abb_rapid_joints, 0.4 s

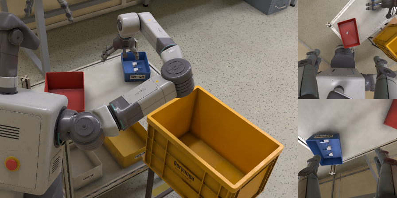R joints -35 129 64 88 -74 67 102, 747 -239 802, 29 17 -94, -35 93 6, 126, tips 0 -76 145, 12 74 146, -12 74 147. L joints 164 9 -87 66 -49 115 -22, 489 -41 1133, 0 0 -100, 0 -100 0, 126, tips 0 75 145, 12 -74 147, -12 -74 147. Torso joints 30. Camera -649 -521 1879, 73 7 -68, 17 -98 7
T_ROB_R: MoveAbsJ [-34.9,128.6,64.1,87.9,-74.1,67.1,102.5], vmax, fine, tool0;
T_ROB_R: g_MoveTo 126.1;
T_ROB_R: Set_thumb [0.0,-75.5,145.1];
T_ROB_R: Set_index [11.5,74.4,146.3];
T_ROB_R: Set_middle [-11.5,74.3,146.6];
T_ROB_L: MoveAbsJ [164.5,8.9,-87.3,65.7,-49.0,115.3,-22.4], vmax, fine, tool0;
T_ROB_L: g_MoveTo 126.1;
T_ROB_L: Set_thumb [0.0,75.2,145.4];
T_ROB_L: Set_index [11.5,-74.1,146.5];
T_ROB_L: Set_middle [-11.5,-74.1,146.5];
Set_torso [30.0];

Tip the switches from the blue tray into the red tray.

T_ROB_R: MoveAbsJ [-38.6,129.8,63.3,80.2,-75.7,61.0,96.7], vmax, fine, tool0;
T_ROB_R: Set_thumb [0.0,-75.9,145.4];
T_ROB_R: Set_index [11.5,74.3,146.4];
T_ROB_R: Set_middle [-11.5,73.4,146.6];
T_ROB_L: MoveAbsJ [164.4,8.9,-87.3,65.7,-49.0,115.2,-22.4], vmax, fine, tool0;
